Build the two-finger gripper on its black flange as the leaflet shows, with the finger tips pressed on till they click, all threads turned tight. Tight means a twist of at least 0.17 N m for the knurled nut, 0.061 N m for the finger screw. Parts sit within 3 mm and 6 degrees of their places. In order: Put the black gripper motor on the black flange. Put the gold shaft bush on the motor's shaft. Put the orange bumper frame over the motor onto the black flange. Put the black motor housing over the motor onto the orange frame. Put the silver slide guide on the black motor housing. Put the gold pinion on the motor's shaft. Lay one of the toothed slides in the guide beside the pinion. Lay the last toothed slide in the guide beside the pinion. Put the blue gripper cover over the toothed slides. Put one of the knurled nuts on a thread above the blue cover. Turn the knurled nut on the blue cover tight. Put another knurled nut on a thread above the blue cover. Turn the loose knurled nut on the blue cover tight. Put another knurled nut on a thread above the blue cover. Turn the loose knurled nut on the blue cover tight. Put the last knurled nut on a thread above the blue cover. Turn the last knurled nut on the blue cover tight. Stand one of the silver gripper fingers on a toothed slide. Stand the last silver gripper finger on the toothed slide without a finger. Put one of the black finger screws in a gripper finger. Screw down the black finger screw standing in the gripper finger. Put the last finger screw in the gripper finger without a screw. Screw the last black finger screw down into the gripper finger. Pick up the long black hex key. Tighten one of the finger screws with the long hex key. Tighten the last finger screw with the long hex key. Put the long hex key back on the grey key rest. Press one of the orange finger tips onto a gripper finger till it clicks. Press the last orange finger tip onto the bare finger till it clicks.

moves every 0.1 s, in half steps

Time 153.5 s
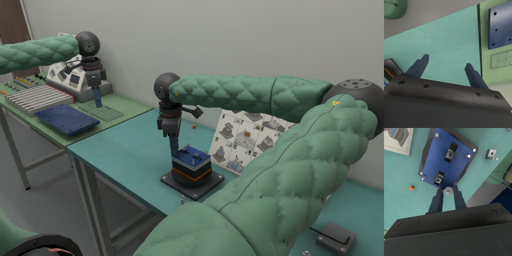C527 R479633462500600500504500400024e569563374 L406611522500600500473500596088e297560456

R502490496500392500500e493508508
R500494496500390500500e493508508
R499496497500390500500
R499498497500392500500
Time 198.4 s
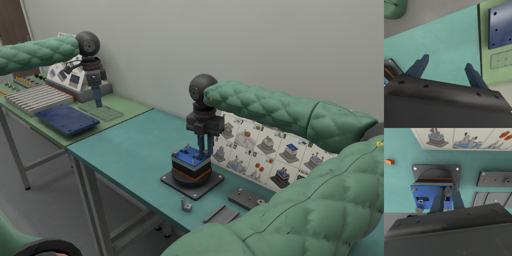C527 R504634458500600500586500449019e582577358 L406611522500600500473500596088e297562456

R502498496500608500500
R502498496498612499500
R502498496498612499500
R502498496500612500500
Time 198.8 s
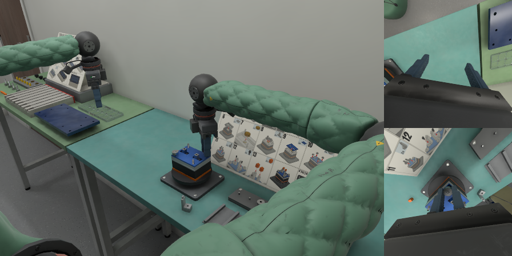C527 R504634458500600500511500401019e582577358 L406611522500600500473500596088e297562456

R502498496500606500500
R502498496500584500500
R502498496500560500500
R502498496500530500500
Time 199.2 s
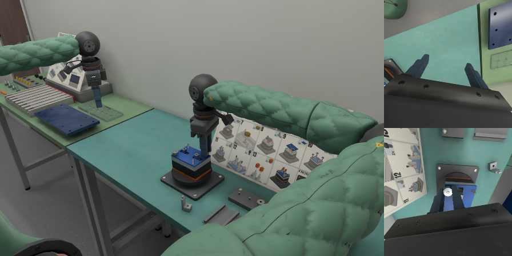C527 R504634459500600500450500413019e582578358 L406611522500600500473500596088e297562456

R502498496500510500500
hold
hold
R502498496500500500510
R502498496500500500505
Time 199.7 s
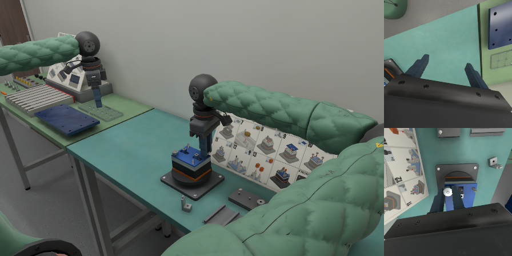C527 R504634459500600500446500416019e582578358 L406611522500600500473500596088e297562456

hold
hold
hold
hold
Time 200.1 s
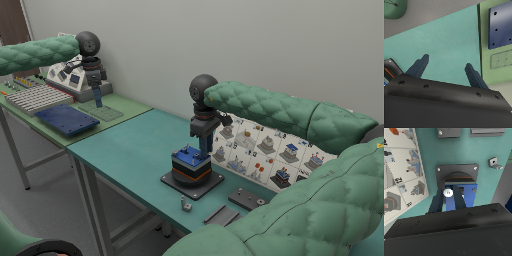C527 R504635458500600500446500416024e582578358 L406611522500600500473500596088e297562456

R499494497500480500500
R499490497500444500500
R501488498500414500500
R501488498500398500500
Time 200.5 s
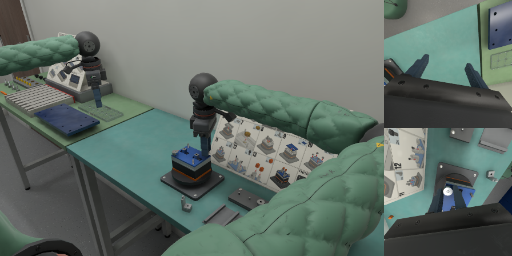C527 R504633458500600500479500402024e582578358 L406611522500600500473500596088e297562456

R501490498500390500500
R499494497500390500500
R500496496500390500500e495500509
R500498496500390500500
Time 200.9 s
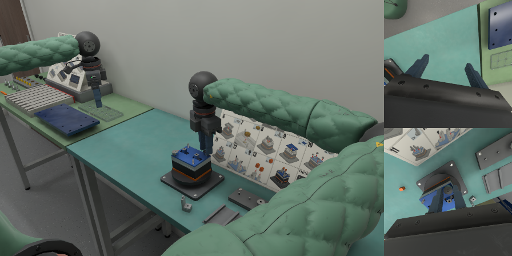C527 R504633458500600500558500419024e582577359 L406611522500600500473500596088e297562456

R501496498502392501500
R501498498502388501500
R502498496500390500500
R500498496500388500500
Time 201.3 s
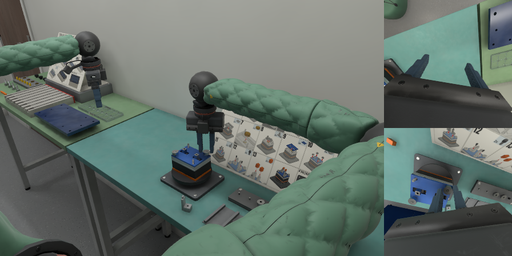C527 R504633458500600500599500487024e582577358 L406611522500600500473500596088e297562456

R499496497500388500500e494500511
R499496497500388500500
R501496498500390500500
R502498496500388500500
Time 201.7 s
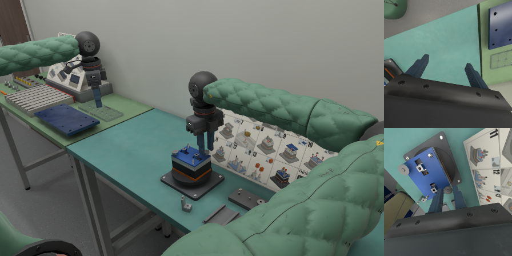C527 R504632458500600500583500556024e582577358 L406611522500600500473500596088e297562456

R502498496499390502500
R499498497499388502500
R499498497502388501500e494500511
R499496497502388501500
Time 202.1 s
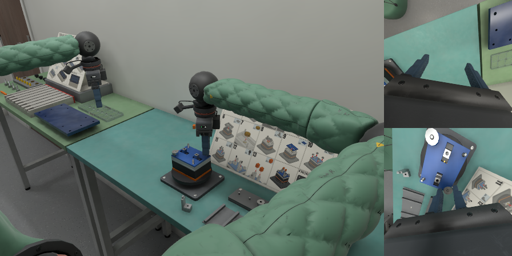C527 R504633459500600500503500600024e582577358 L406611522500600500473500596088e297562456

R502496496500390500500
R502498496500388500500
R501500498500390500500
R499502497500388500500
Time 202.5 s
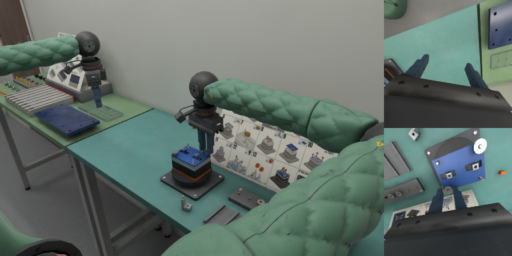C527 R504633458500600500436500577024e582577358 L406611522500600500473500596088e297562456

R499506497500390500500
R502506496500390500500e495504509
R502504496500402500500
R499498497500428500500
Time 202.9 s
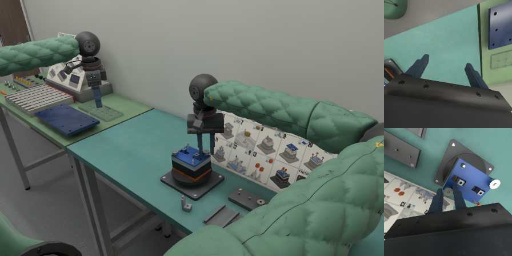C527 R504634458500600500400500498024e582577358 L406611522500600500473500596088e297563456

R499498497500456500476
hold
hold
hold
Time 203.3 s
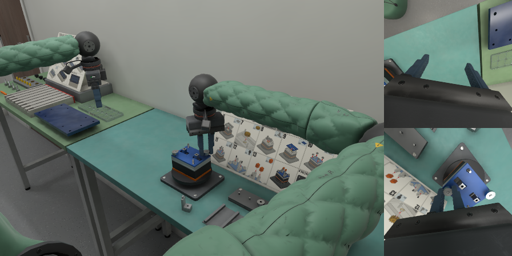C527 R504635459500600500402500479019e582578359 L406611522500600500473500596088e297563456

R502498496500500500500
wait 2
R502498496500536500500
R502498496500576500500
R502498496500598500500
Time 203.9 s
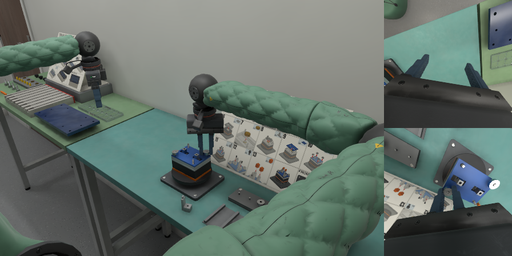C527 R504635459500600500401500515019e582578359 L406611522500600500473500596088e297563456

R502498496500604500500
R502498496500610500500e495502509
R502498496500614500500
R502498496500612500500
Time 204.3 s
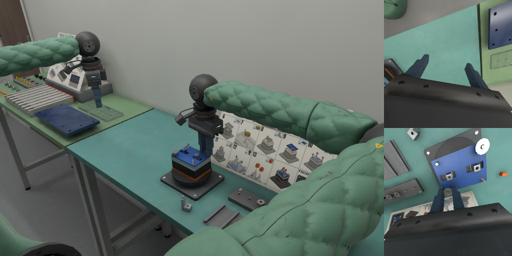C527 R504635458500600500443500582019e582578358 L406611522500600500473500596088e297563456

R502498496500610500500
R502498496500612500500
R502498496500610500500
R502498496500612500500
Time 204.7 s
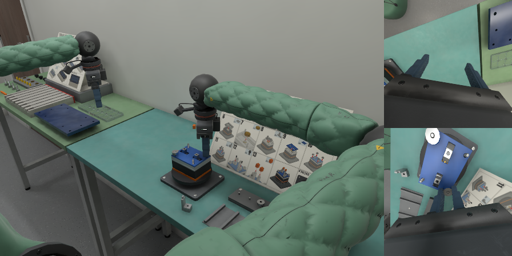C527 R504635458499600500511500599019e582579358 L406611522500600500473500596088e298563456

R501498498500612500500
R501498498498610499500e491504513
R501498498498612499500
R502498496500612500500
